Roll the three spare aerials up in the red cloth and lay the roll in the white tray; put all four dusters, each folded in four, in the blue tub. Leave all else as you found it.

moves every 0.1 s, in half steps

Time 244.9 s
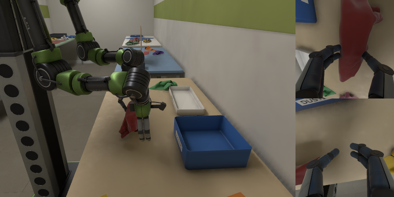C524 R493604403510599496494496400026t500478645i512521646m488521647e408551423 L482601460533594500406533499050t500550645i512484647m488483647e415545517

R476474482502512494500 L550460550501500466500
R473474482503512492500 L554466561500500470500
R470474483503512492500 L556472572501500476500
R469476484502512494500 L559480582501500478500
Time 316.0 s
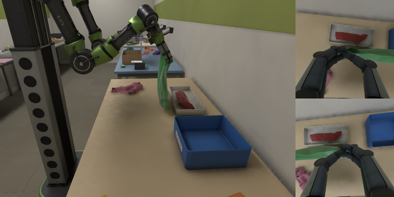C524 R522551492548588502504500400000t500493645i512504647m488506646e423548465 L520551551549587502504500400000t500504641i512495643m488494644e419548571

R478546499500500510500 L478548499500500510500
R467554498499500512500 L467554498500500513500
R452558497500500513500 L450556497499500514500
R442558497499500514500 L440556497499500514500
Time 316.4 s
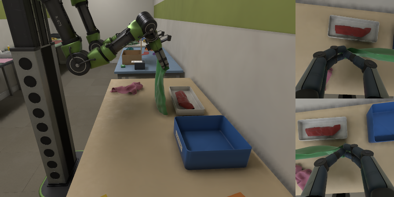C524 R517560491542591502504500400000t500493645i512504647m488506646e419549465 L515560550542591502504500400000t500504641i512495643m488494644e415549571

R435558496499500514500 L435558496499500514500
R434558498499500514500 L435558496499500514500
R434558498499500514500 L434560498499500514500
R434558498499500514500 L434560498499500514500
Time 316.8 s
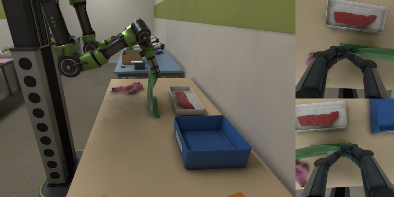C524 R506570491535594501504500400000t500493645i512504647m488506646e410551464 L504570550535594501504500400000t500504641i512495643m488494644e405551572

R432558497499500514500 L434558498499500514500
R432558497499500514500 L432558497499500514500i500515493
R432558497500500513500 L432558497499500514500
R432558497500500513500 L432558497500500513500
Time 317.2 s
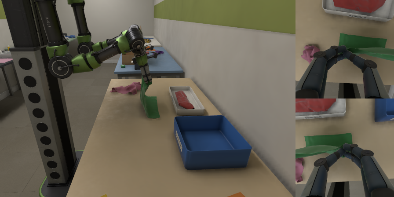C524 R495580490527596501504500400000t500493645i512504647m488506646e400552463 L493580550527596501504500400000t500504641i512495644m488494644e396552572

R432558497500500513500 L432558497500500513500m500516492
R432558497500500513500 L432558497500500513500
R432556497500500513500 L432556497499500512500
R431552498499500512500 L430552497499500512500
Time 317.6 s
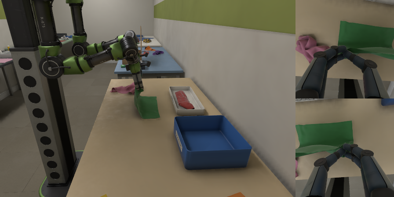C524 R484590490520598501504500400000t500493645i512504647m488506646e391552462 L482590549520598501504500400000t500504641i512495644m488494644e387552573

R432544497500500510500 L431544498500500510500
R434536498498500509500 L434534498500500507500
R442526497 L442526497500500507500
R451518498499500504500 L451520498
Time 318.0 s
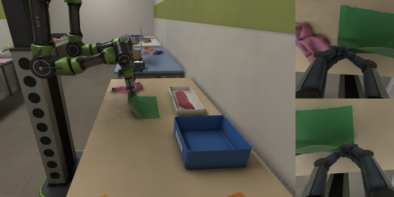C524 R474596489516599500504500400000t500493645i512504647m488506646e382552461 L472596549516599501504500400000t500504641i512495644m488494644e378552574

R461514498 L461514498
R470510500500500503500 L471510498500500503500
R481506498 L483504500
L490502500
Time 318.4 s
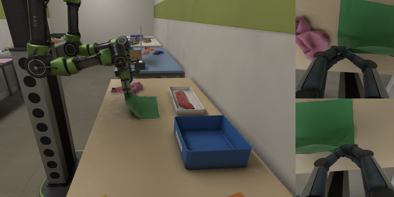C524 R470597489515599501504500400000t500493645i512504647m488506646e378551460 L467597548514599501504500400000t500504641i512495644m488494644e373551574

R496500499
hold
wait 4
R504502501500500497500 L504502501500500497500
R510504500501500496500 L510504500499500494500
